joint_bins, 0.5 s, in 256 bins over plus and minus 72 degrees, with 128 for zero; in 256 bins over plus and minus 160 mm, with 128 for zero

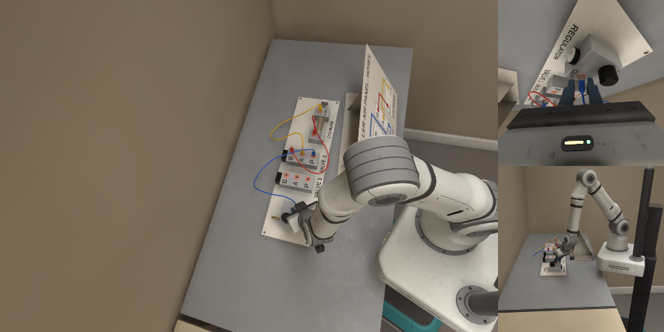R joints -42 36 136 -99 34 166, 441 176 921, 52 -27 -81, 47 88 0, 24. Torso joints 590. Base. Camera 229 406 1940, 39 -23 -89, -78 -60 -19

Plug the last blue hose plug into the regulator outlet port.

119 108 132 162 129 98 55 128 128 128 128
